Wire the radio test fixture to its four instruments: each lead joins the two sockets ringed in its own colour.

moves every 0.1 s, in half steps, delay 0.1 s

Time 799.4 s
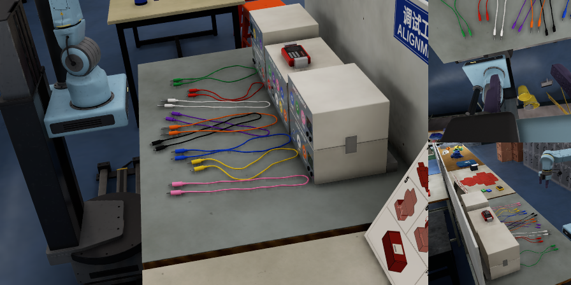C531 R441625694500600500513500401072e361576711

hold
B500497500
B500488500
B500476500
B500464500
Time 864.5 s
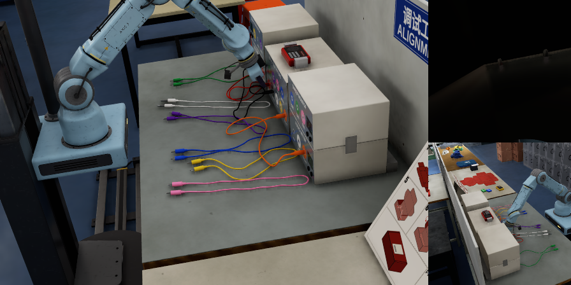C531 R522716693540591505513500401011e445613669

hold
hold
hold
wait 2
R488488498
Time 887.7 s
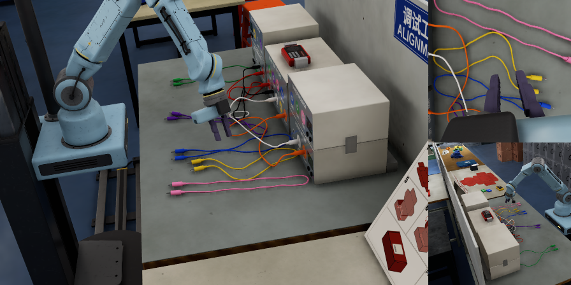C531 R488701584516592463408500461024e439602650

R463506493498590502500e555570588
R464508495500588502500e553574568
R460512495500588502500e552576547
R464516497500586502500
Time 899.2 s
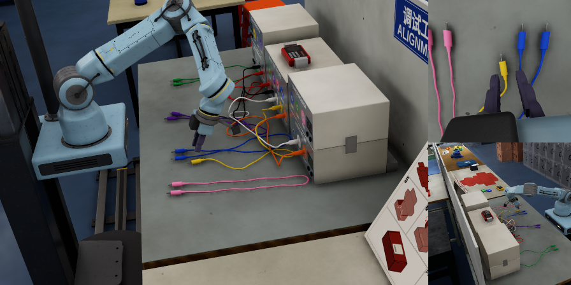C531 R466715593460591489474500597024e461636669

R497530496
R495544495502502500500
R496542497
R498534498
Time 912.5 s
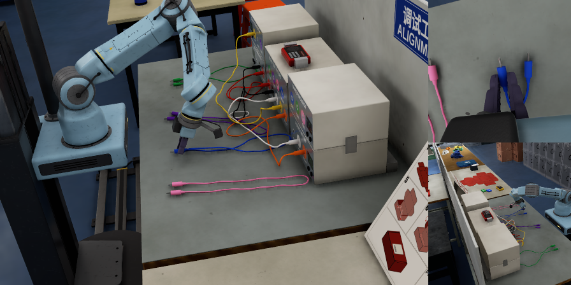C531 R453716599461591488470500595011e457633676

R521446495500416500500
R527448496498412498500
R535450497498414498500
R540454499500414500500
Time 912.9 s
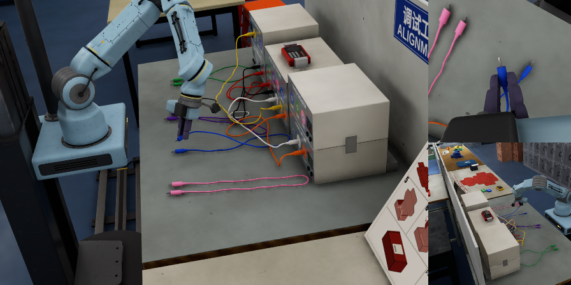C531 R459704598477592467418500558011e444617680

R544456500500412500500
R548460500500412498500
R552462503500410498500
R554464503500412498500
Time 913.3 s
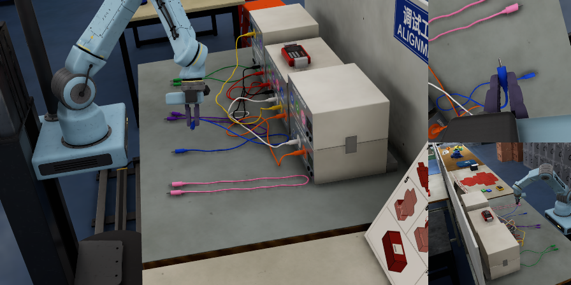C531 R470695598502592460400500493011e431600672

R556466505500414498500
R556472505500416498500
R556476507500418498500
R551480509500424498500
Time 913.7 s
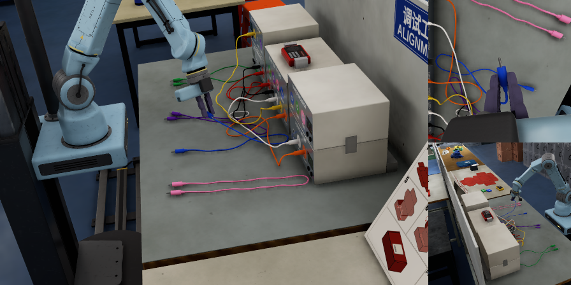C531 R482689599526592470424500435011e420589654

R549482509500430498500
R547486508500434500500
R553488509500434500500
R559490512502434500500
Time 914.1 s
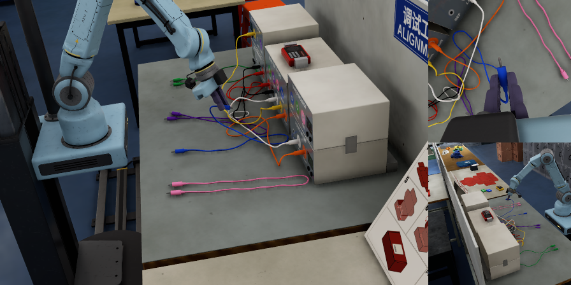C531 R493686601538592486467499406011e418587638

R571494514502436500500
R595498517502438500500
R609506517502452500500
R603516514500476498500
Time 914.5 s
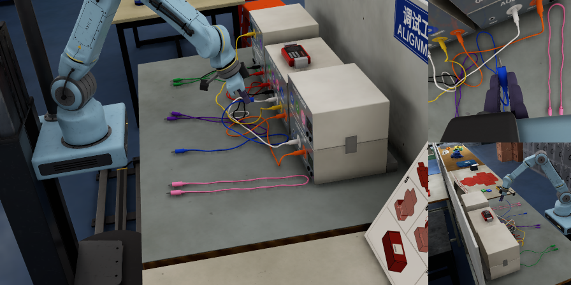C531 R513685605539592504510500401011e427594627

R585518511
R563518509502500500500
R536514505
R514506502
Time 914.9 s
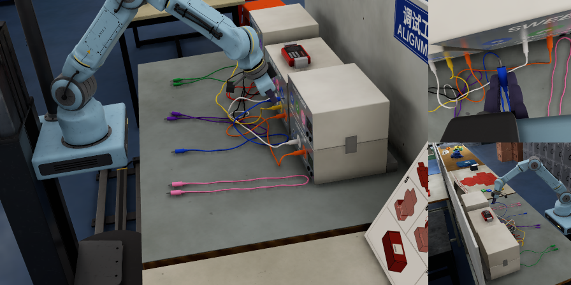C531 R527688606540592506514500401011e438602626

hold
hold
R500502500
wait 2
R510500501
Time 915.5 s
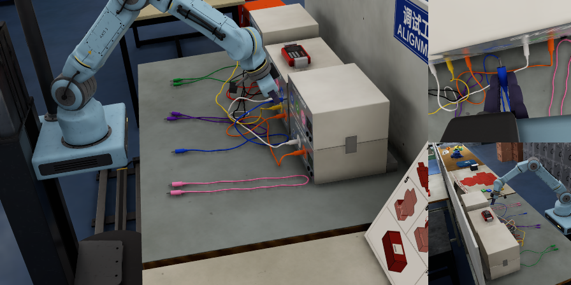C531 R527688607540592506513500401011e438603626

R518502502498502500500
R522502503
R522500503
R522500501
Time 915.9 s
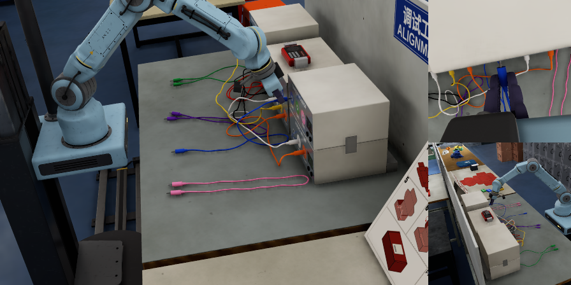C531 R531689607540592505513499401011e441605627

R524500503
R526500503
R526500503
R522500503
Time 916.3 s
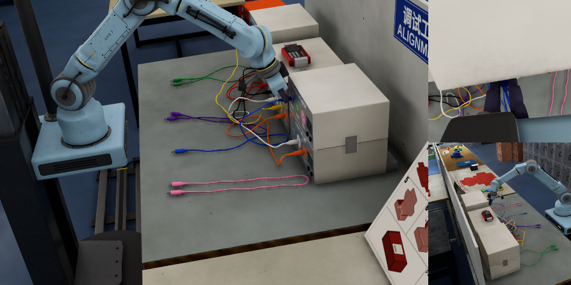C531 R534688607538592505513500401011e444608628

hold
hold
R508500501
R498500500
hold
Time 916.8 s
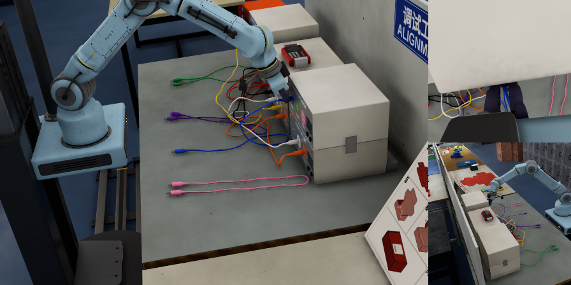C531 R534689607539592505513500401011e443607628

R496500499
hold
hold
R496500499500500502513
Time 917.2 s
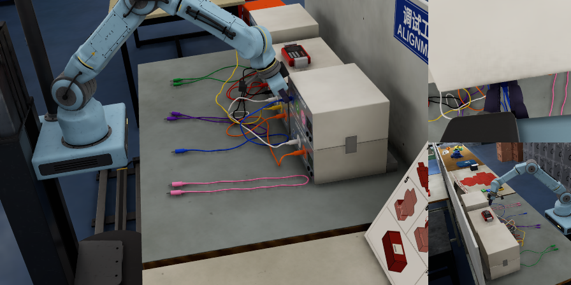C531 R534689607540592505513499401012e443607627

hold
hold
hold
R500500500
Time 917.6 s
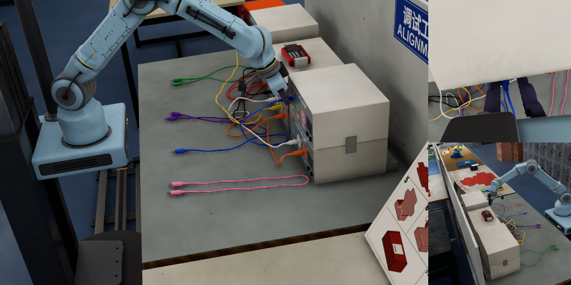C531 R534689607539592505513499401025e443607628

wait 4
R500500498
hold
hold
R488486498
R472474498
R442470496e453456508
R416478497e434444507
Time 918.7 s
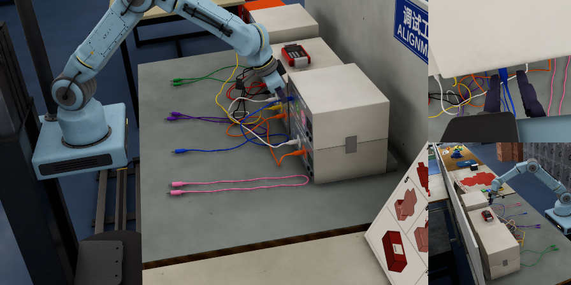C531 R529685607539592504513499401025e437601628

R392488496500510498500e422440510
R379502496500524500500
R391510498500546500500
R410516496500566500500
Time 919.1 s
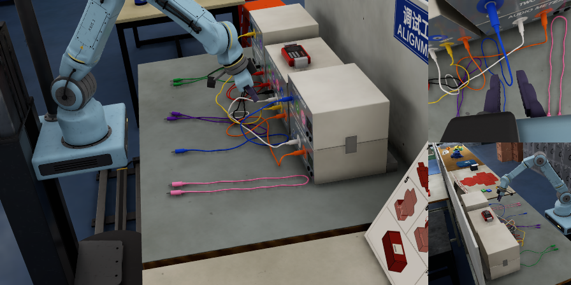C531 R506683606540592499500499400025e421589633

R430518497500570500500
R448516495500566502500
R456516496502564502500
R460516499500566502500
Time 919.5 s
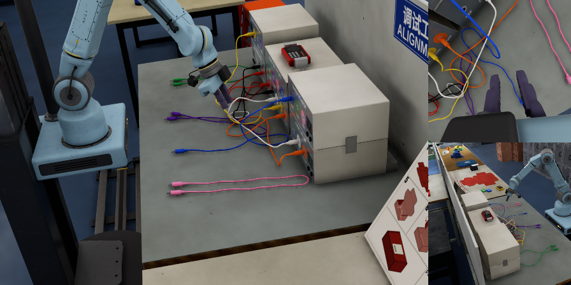C531 R491686605535591480451500413025e418587647

R460516499500568502500
R462516499500570502500
R454520498498580502500e539546604
R449522501498588502500e544560609
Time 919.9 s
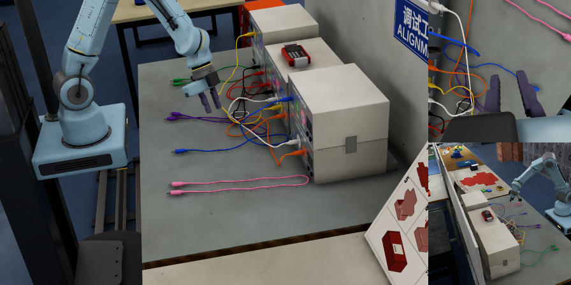C531 R482690604520592465414500450025e424593666

R449524503498592502500
R449526503500592502500
R451530507500592502500
R451532507500592502500
